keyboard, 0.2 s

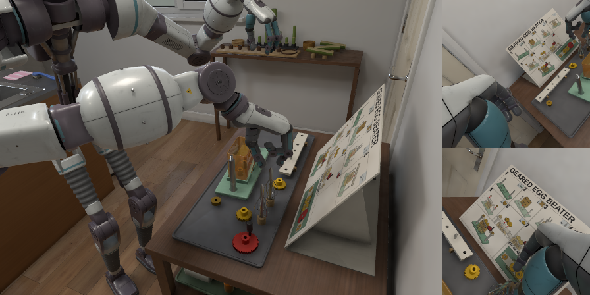R 94 451 631, 6 100 0, 100 -6 -3, 10, tips 21 37 153, 23 80 155, 9 54 93. L 125 316 1148, 0 100 0, -74 0 67, 52, tips 21 -22 153, 33 -94 154, 9 -94 154. Base. Camera 605, -4 54 84, 100 6 0

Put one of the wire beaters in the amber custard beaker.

R> f16 x3 thumb 0 3 -1 index -1 -4 0
